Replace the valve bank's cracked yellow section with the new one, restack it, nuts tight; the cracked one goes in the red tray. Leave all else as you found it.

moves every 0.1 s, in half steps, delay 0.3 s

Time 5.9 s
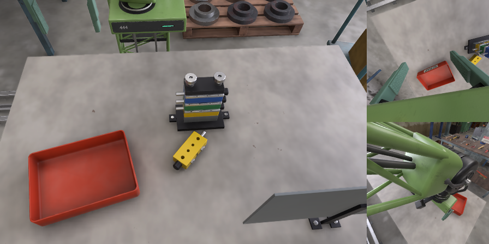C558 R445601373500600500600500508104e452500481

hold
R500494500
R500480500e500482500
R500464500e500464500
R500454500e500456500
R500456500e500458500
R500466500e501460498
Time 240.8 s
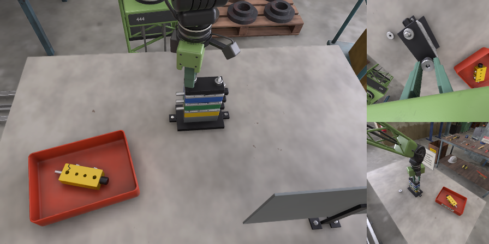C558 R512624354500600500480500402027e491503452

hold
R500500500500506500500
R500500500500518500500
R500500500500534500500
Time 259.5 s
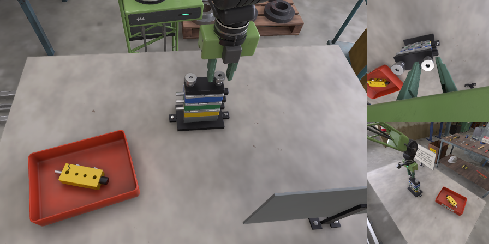C558 R529623356500600500598500522036e499504452

R500500500500418500500
R500500500500418500500
R500500500500420500500
R500502500500420500500
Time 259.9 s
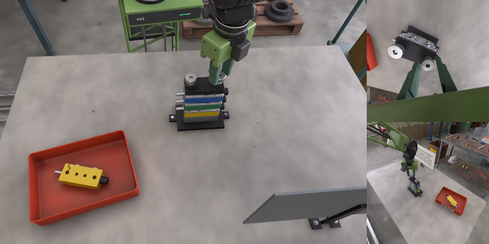C558 R529623356500600500567500574036e499504452

R500500500500418500500
R500500500500418500500
R500500500500418500500
R500500500500418500500
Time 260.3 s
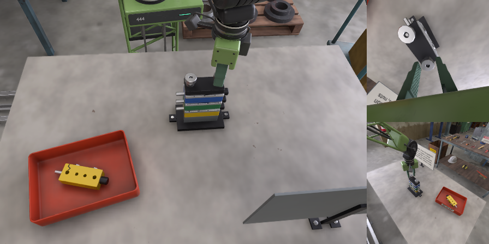C558 R529623356500600500513500599036e499504452

R500500500500418500500
R500500500500418500500
R500500500500418500500
R500500500500418500500
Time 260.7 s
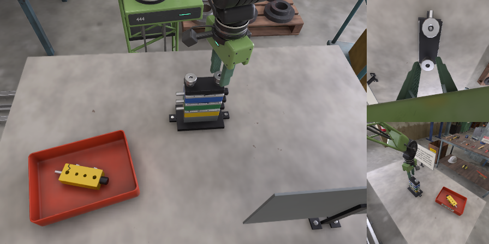C558 R529623356500600500453500588036e499504452

R500500500500418500500
R500500500500418500500
R500500500500418500500
R500500500500424500500
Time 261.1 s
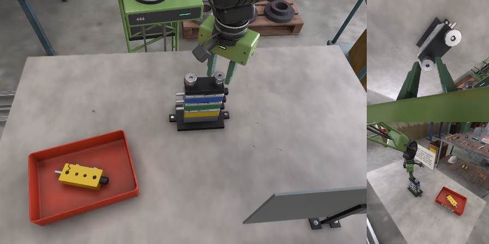C558 R529623356500600500411500545036e499504452

R500500500500452500500
hold
R500500500500498500500
hold
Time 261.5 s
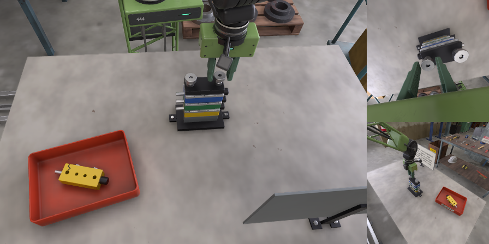C558 R529623356500600500401500490036e499504452

R500500500500502500488
R500500500500512500500
R500500500500526500500
R500500500500550500500
R500500500500570500500
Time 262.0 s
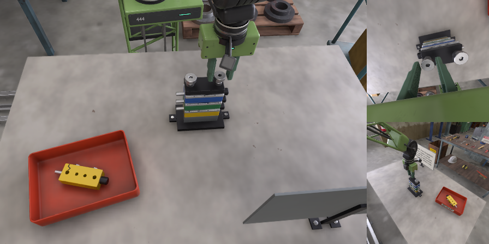C558 R529623356500600500401500487036e499504452

R500500500500580500500
R500500500500582500500
R500500500500582500500
R500500500500582500500
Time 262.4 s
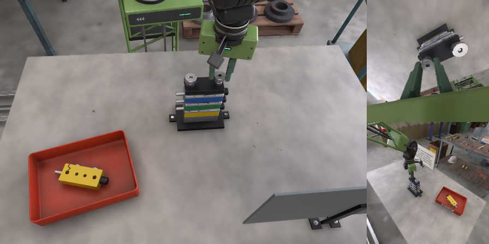C558 R529623356500600500402500521027e499504452

R500500500500582500500
R500500500500582500500
R500500500500582500500
R500500500500582500500
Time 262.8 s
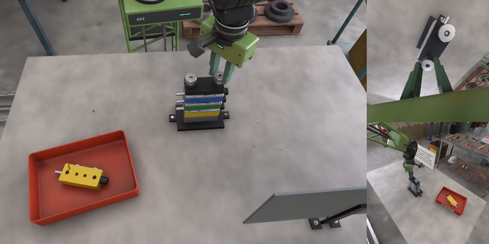C558 R529623356500600500432500574027e499504452

R500500500500582500500
R498500499500582500500
R498500499500582500500
R500500500500582500500
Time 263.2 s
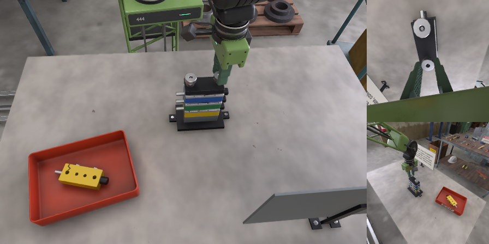C558 R529623356500600500487500599027e499504452

R500500500500582500500
R500500500500582500500
R500500500500582500500
R500500500500582500500
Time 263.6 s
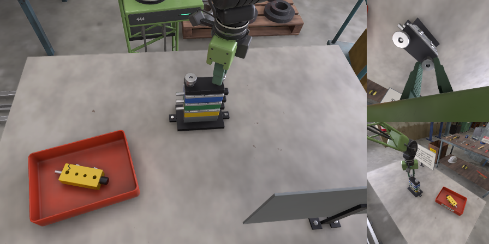C558 R529623356500600500547500588027e499504452

R500500500500582500500
R500500500500582500500
R500500500500582500500
R500500500500582500500
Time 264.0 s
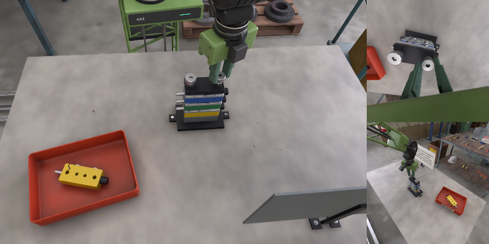C558 R529623356500600500589500545027e499504452

R500500500500582500500
R500500500500584500500
R500500500500584500500
R500500500500582500500
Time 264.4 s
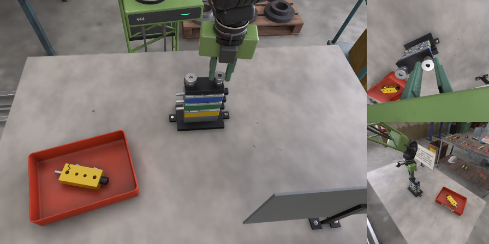C558 R529623356500600500599500486027e499504452

R500500500500582500500
R500500500500582500500
R500500500500582500500
R500500500500582500500
